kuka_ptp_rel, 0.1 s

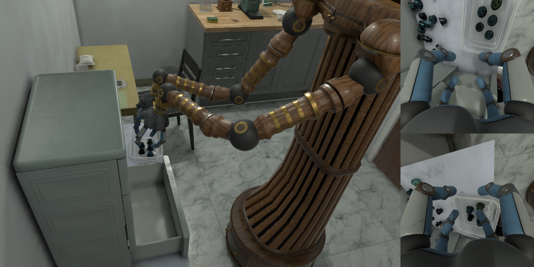R joints 20 21 -1 83 8 -87 -142, 747 -436 836, 31 3 -95, -53 84 -15, 75, tips 0 -47 179, 47 0 179, 0 47 179, -47 0 179. L joints 3 61 -82 71 43 -74 113, 776 -179 935, 35 -11 -93, -70 -70 -18, 80, tips 0 50 179, 50 0 179, 0 -50 179, -50 0 179. Torso joints 472. Camera 894 948 1909, -25 -73 -64, -96 27 7

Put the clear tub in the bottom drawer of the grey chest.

R: PTP_REL {A1 0.01, A2 0.00, A3 0.00, A4 -0.07, A5 0.01, A6 0.06, A7 -0.02}
R: GRIP(75.0)
L: PTP_REL {A1 -1.22, A2 -0.52, A3 0.08, A4 -2.41, A5 -0.26, A6 1.56, A7 -0.44}
L: GRIP(79.5)
